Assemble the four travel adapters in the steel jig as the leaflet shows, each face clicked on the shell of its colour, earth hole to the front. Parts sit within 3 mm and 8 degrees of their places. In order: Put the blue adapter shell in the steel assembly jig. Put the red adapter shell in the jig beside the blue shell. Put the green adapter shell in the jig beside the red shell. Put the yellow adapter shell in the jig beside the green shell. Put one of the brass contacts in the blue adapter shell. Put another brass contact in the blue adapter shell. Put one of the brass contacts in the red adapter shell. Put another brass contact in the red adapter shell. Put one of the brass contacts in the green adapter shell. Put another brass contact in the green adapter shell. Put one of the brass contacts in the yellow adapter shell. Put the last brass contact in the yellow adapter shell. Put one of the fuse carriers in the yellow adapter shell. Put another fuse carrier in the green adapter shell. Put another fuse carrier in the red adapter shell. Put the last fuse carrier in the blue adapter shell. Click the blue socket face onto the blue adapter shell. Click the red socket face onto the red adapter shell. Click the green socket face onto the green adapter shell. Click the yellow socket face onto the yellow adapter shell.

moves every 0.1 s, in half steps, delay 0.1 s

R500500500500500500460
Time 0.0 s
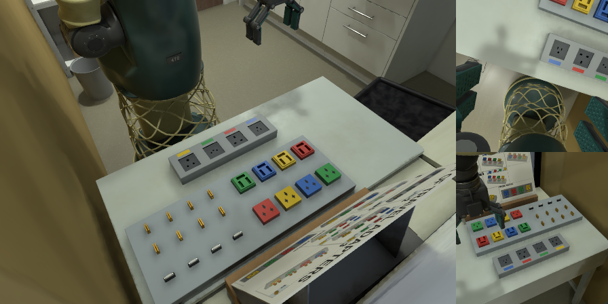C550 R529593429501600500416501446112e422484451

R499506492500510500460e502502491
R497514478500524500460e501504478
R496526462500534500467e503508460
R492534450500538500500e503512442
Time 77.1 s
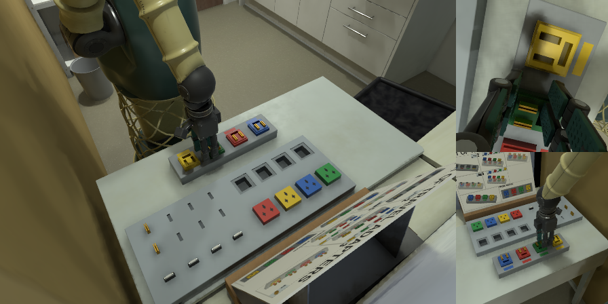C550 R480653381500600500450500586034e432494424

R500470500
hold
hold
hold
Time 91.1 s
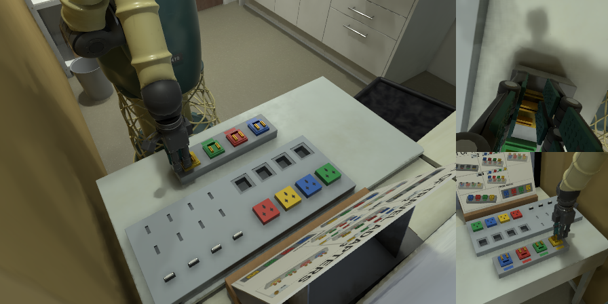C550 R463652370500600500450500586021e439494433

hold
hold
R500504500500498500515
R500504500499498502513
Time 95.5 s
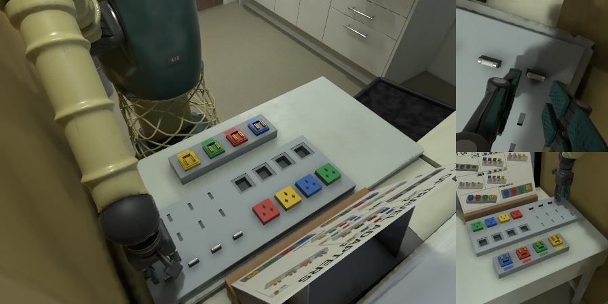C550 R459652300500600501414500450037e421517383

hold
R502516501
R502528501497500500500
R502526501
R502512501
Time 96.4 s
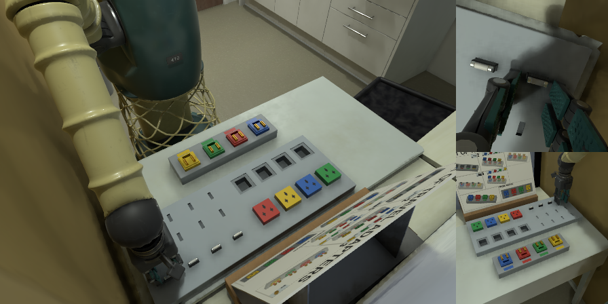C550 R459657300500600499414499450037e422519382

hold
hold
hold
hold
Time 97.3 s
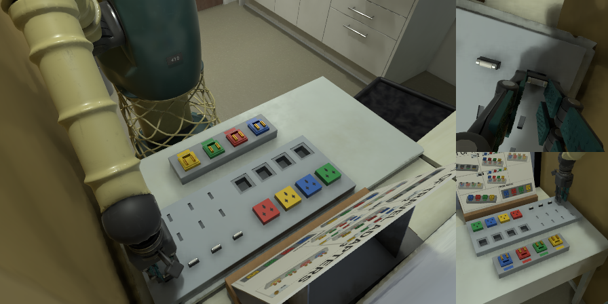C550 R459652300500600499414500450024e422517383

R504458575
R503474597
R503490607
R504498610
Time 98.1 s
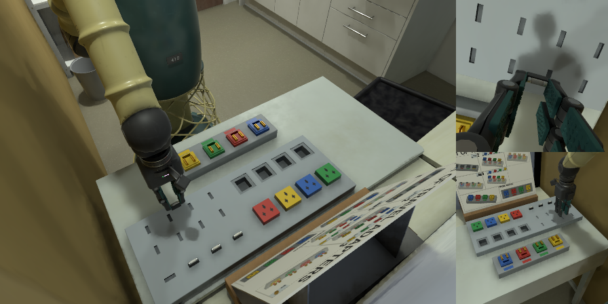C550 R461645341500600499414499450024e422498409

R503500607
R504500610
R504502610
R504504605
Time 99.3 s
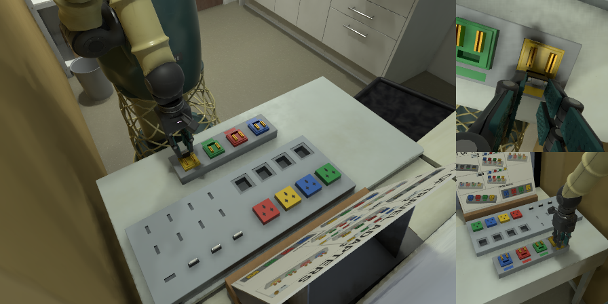C550 R463650383500600500414500449024e426489432

hold
R503498500
R506498499
R506504499
R503510500
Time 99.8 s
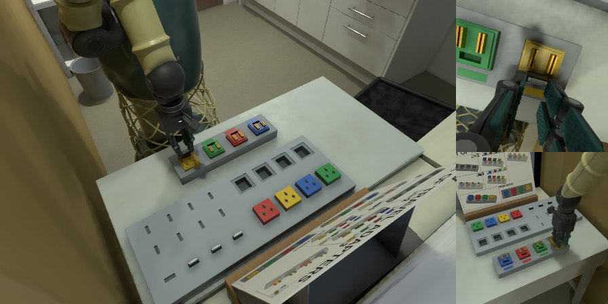C550 R464650383500600500414500449024e426489432

R500510500
R500512500
R500516500502500501500
R501500498500500500500
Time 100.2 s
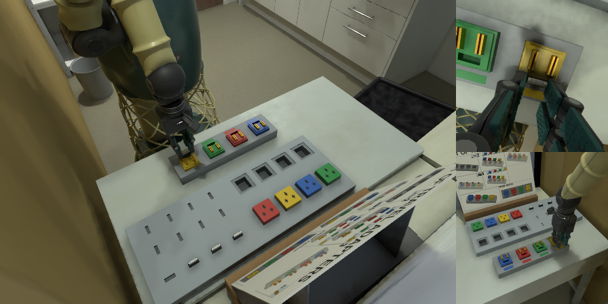C550 R464651383501600499414500449024e427490432

R501498498502500501500
hold
hold
hold
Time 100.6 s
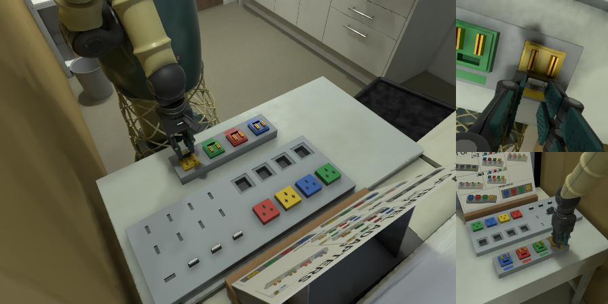C550 R464651382500600500414500449024e427490432

hold
R500494500
R500488500
hold
hold
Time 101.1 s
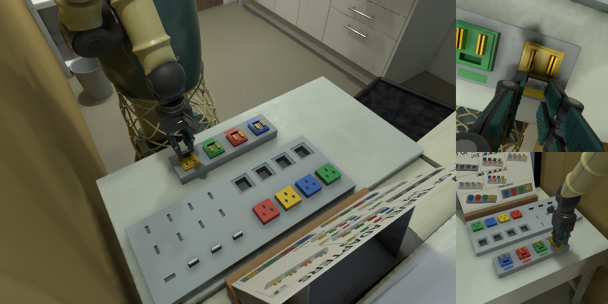C550 R464649382500600500414500449024e426489433

R502500501
hold
hold
hold
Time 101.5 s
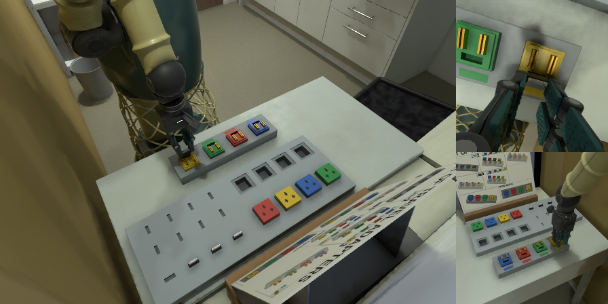C550 R464649383500600500414500449024e426489433

R500502500
R499506502
R498508503
R499510502
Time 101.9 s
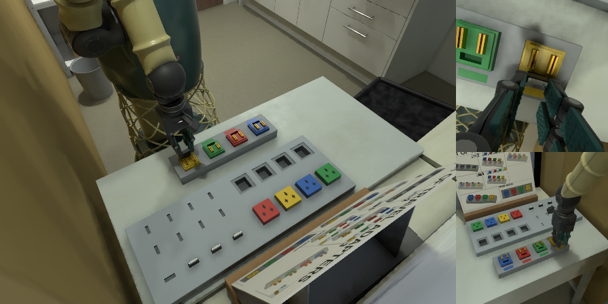C550 R464650383500600500414500449024e426489433

R500510500
R500512500
R499512502
R500506500
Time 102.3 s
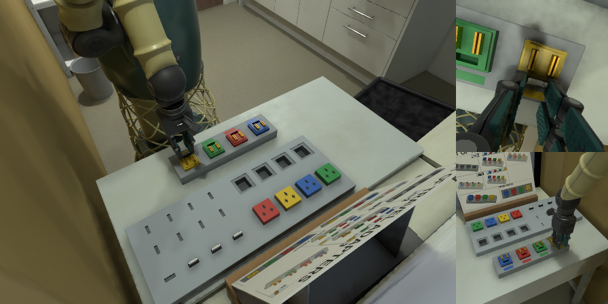C550 R464653383500600500414500449024e427490431

hold
hold
R500500500500500500514
R500500500500500500513
hold
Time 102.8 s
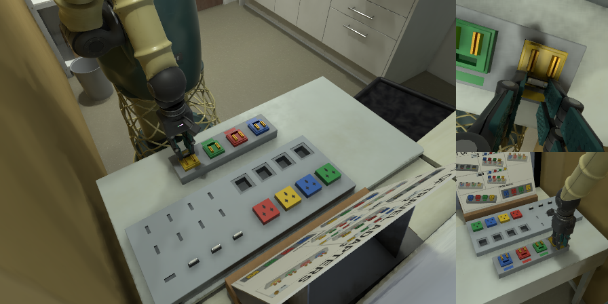C550 R464653383500600500414500449025e428491430

hold
hold
hold
R500484500
R501470496
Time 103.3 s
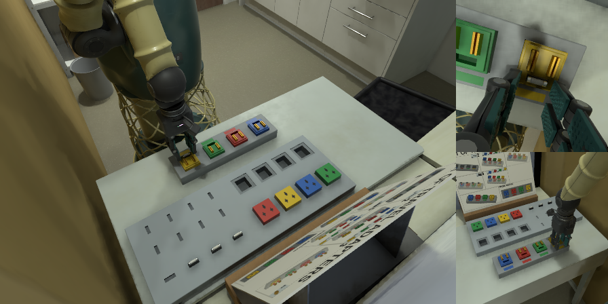C550 R463653383500600500414500449037e428491430

R503472472
R507486443
R512496417502500501500
R515498406
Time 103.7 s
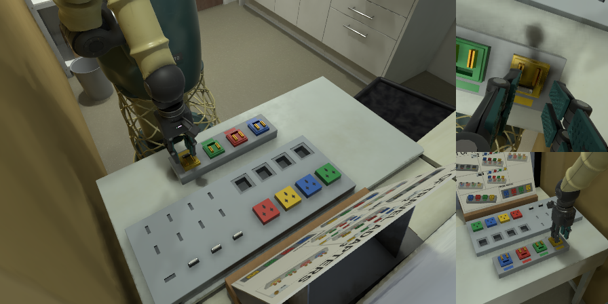C550 R464648374500600500414500449037e425490430

R513500405
R511500404
R512500402
R514500403
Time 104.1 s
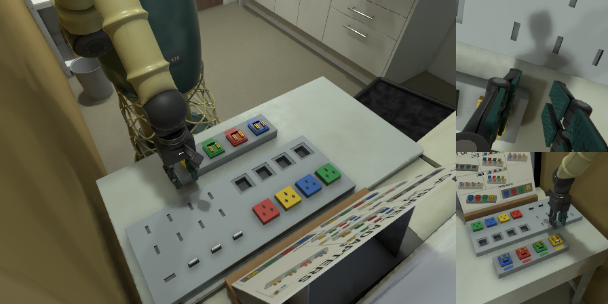C550 R467648353500600501414500449037e426495417

R514500403
R512500402
R512500402
R514502403
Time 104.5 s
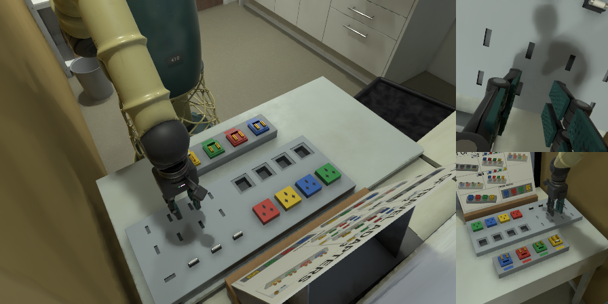C550 R469648332499600501414500449037e427503405

R513504405
R511510411
R508516429
R507522453
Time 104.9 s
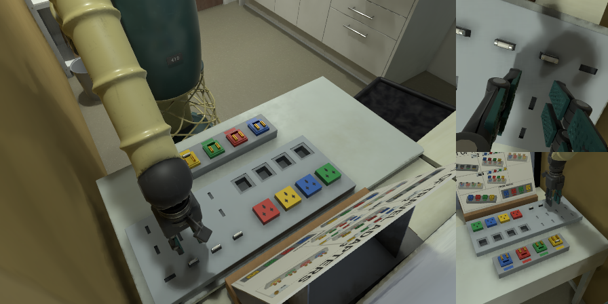C550 R472649312499600501414500449037e428512392

R504514478
hold
hold
hold
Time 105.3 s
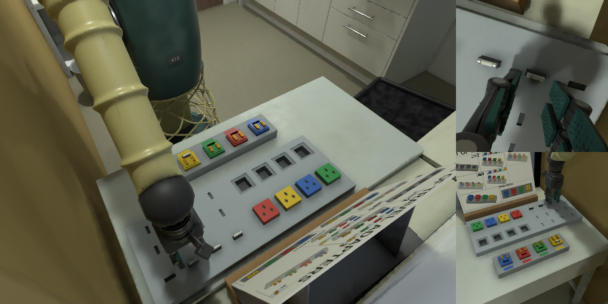C550 R472652307500600500414500449037e429516388

hold
hold
R502514501
R502526501
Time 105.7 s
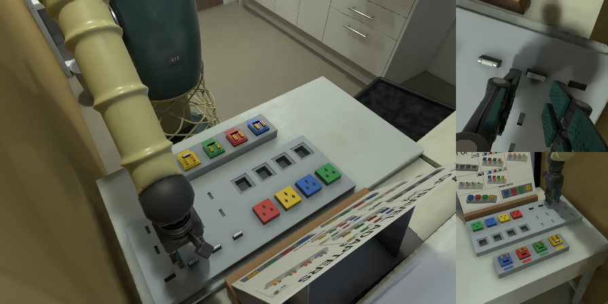C550 R472652307500600500414500449037e429516388

R500526500
R500512500
R500502500
hold
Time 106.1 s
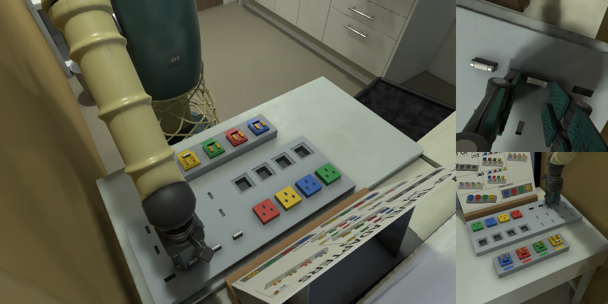C550 R472656307500600500414500449037e430518386

R500500500500500500463
hold
hold
hold
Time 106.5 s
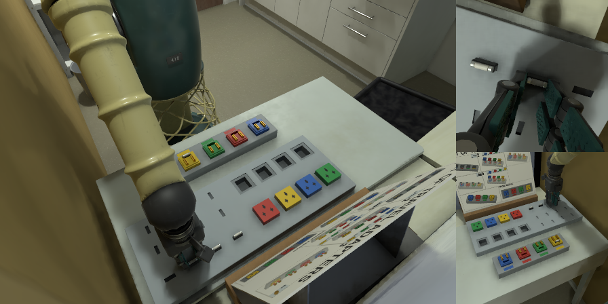C550 R472656307500600500414500449024e430518386

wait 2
R502484501
R502468504
R502452524
R504448548
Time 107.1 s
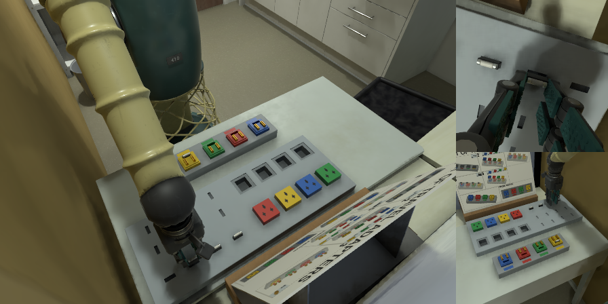C550 R473652308500600500414500449024e430517387

R507458575
R509476599
R511490610
R511496613
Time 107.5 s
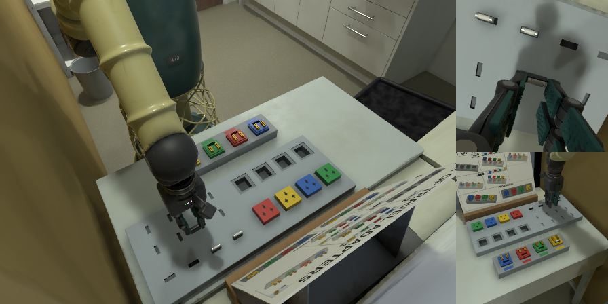C550 R474645326500600499414500449024e429506400

R510498614
R511500613
R511500613
R511500613
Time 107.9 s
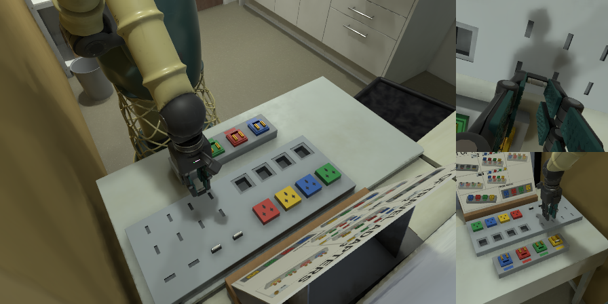C550 R477644350500600499414499449024e431498415

R510500614
R510498612
R512500611
R512504608
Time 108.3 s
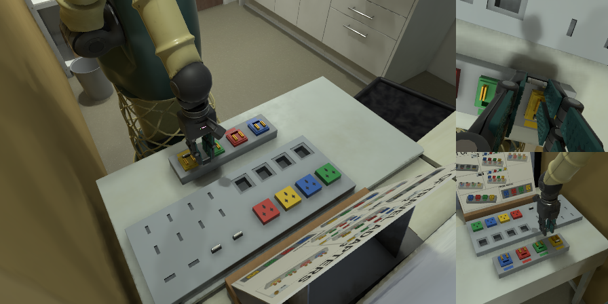C550 R479644374500600499414499449024e433493430

R510510594
R507516572
R503522540
R503520512
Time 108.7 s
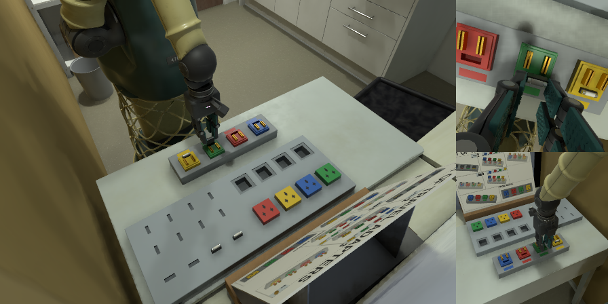C550 R481647393500600499414499449024e435490442

R502514501
hold
hold
hold
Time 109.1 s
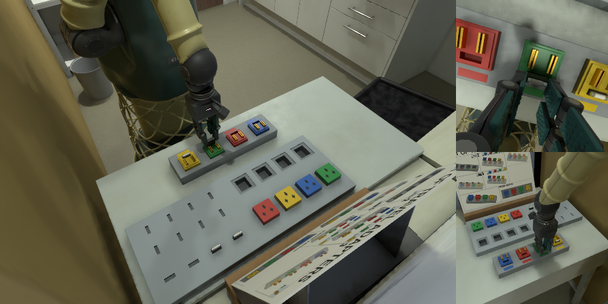C550 R481650393500600500414500449024e437491440

hold
R500502500
R500506500
R500508500
R500510500
R500510500
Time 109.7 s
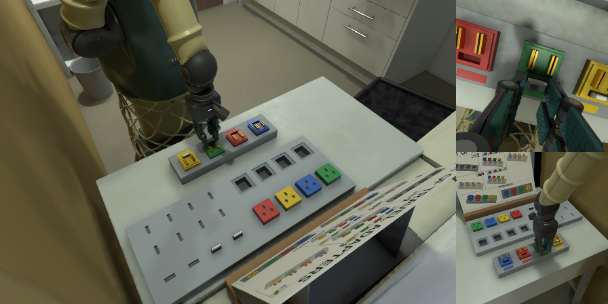C550 R481651393500600500414500449024e437492440

R500512500
hold
hold
hold
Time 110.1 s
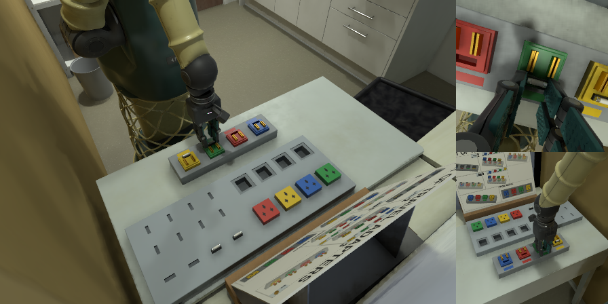C550 R481653393500600500414500449024e439493438

hold
R502500501500500500514
R502500501500500500513
R500500500
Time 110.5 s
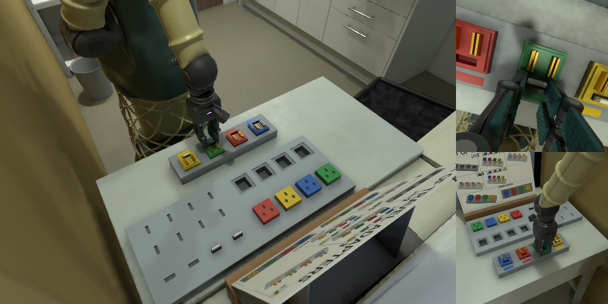C550 R481653393500600500414500449025e439493438

hold
hold
hold
R500484500
R501470496
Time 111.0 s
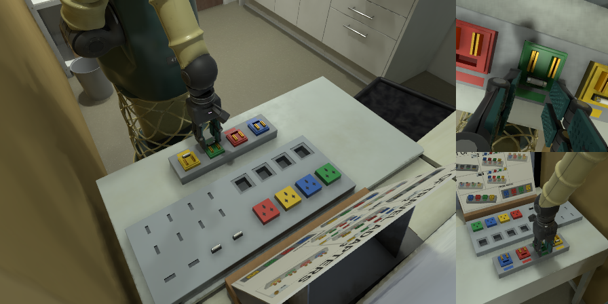C550 R481653393500600500414500449037e439493438

R501472471
R504486441
R507496413
R505498402
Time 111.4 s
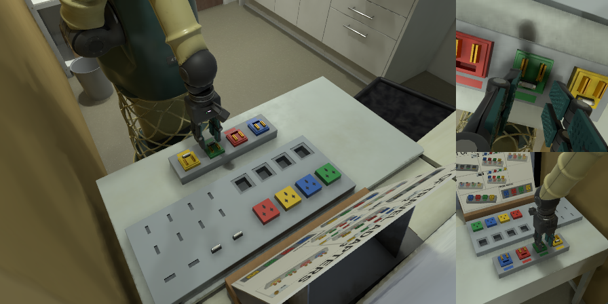C550 R482648387500600500414500449037e436492437

R505500402
R506500400
R508500399
R506500398
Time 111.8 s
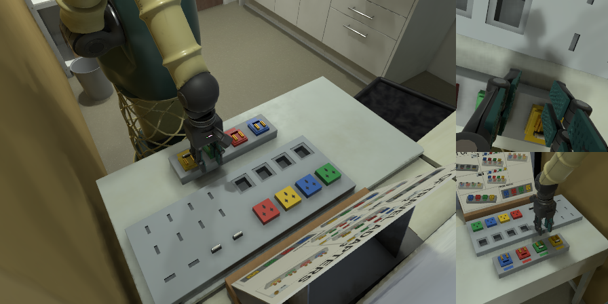C550 R483648365500600501414500449037e436496423

R506500398
R506500400
R506500400
R506500400
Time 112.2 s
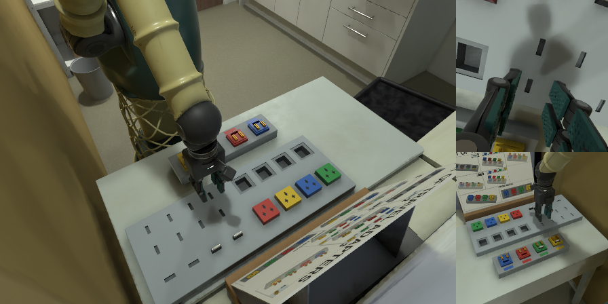C550 R484648343500600501414500449037e436503410

R507504403
R506510408
R505518426498502499500
R504520451
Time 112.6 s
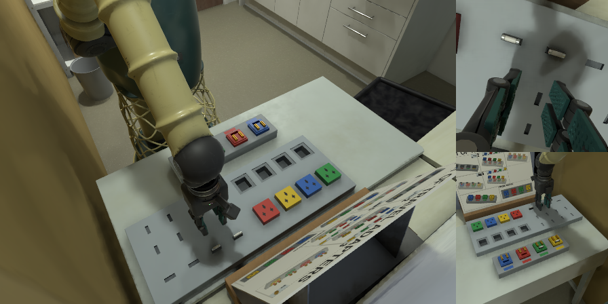C550 R485649322499600501414500449037e436512397

R502514477
hold
hold
hold
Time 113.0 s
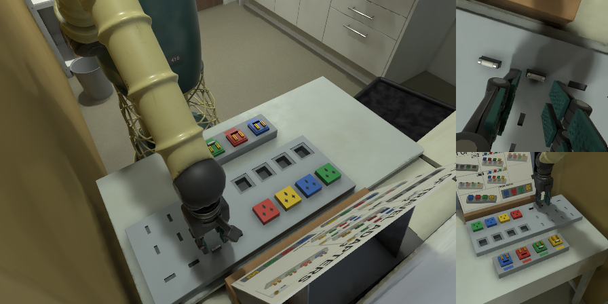C550 R485652315500600501413500450037e437516392

R500500500
R500508500
R500522500
R502528501500498500500
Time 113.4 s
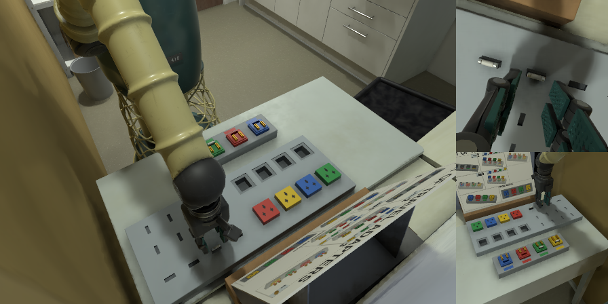C550 R485652315500600500413500450037e437516392

R502520501
R500508500
hold
hold
